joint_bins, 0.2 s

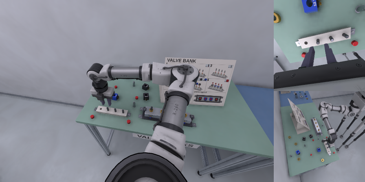R joints 20 99 -94 113 -83 83 -89, 609 268 91, 0 0 -100, 1 -100 0, 30. Torso joints 671. Base. Camera 249 16 614, 68 13 -72, 19 -98 0

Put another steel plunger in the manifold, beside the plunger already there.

126 128 128 127 128 128 129 69 128 128 128 128
